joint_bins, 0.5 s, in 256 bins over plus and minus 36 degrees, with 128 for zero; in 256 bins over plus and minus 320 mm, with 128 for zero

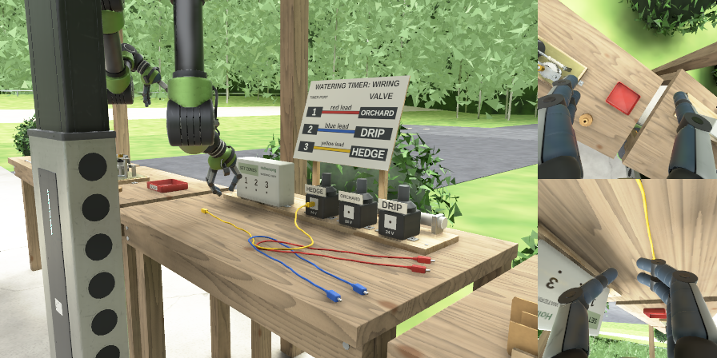R joints -54 -17 107 -48 -64 -81, 367 33 97, 29 30 -91, -89 42 -15, 26, tips 0 -22 146, 12 21 146, -12 21 147. L joints 58 36 87 61 -114 80, 511 656 386, 46 10 -88, 43 -90 12, 126, tips 0 75 145, 12 -74 147, -12 -74 147. Torso joints 809. Base. Camera -496 -1077 373, 68 71 -17, 72 -69 -1

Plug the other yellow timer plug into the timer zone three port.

124 171 84 178 112 62 52 128 128 128 128 128 128 128 128 128 128 127 129 128 128 129 255 128 128 128 128 128 128 128 128 128 128 128 128 128
